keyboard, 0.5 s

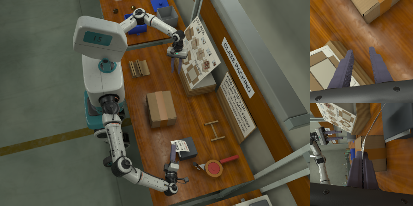R 177 1456 489, 11 21 97, -18 97 -19, 0. L 209 1414 1015, 4 94 -34, -95 14 28, 34. Base. Camera 2454, 4 88 47, 100 -5 0

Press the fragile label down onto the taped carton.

R> a22 r49 w67 i2 e2 j3 x1 L> a49 r8 s60 i8 e17 l5 x34
